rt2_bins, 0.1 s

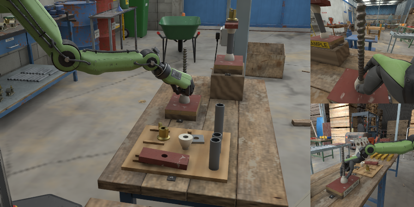R 678 -127 70, 31 43 -85, 83 -56 2, 18, tips 15 24 124, 15 71 125, 6 43 72, -10 41 64. Base. Camera 194 -1274 530, 28 88 -38, 95 -31 -1

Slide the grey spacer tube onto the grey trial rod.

0 127 127 129 128 128 128 201 128 126 128 128 130 128 128 128 128 128 128 128 128 128 128
